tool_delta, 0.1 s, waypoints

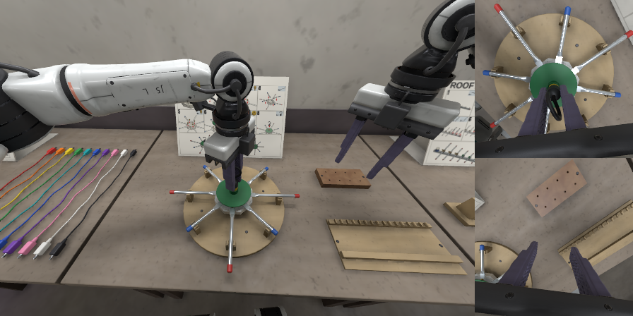R 282 269 264, 0 100 0, 68 0 -73, 60. L -10 335 265, 1 100 0, 48 0 88, 23. Base. Camera 1220, 0 68 73, 100 0 0

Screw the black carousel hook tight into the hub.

R500500500500500499500 L500500500500500502494 B500500499
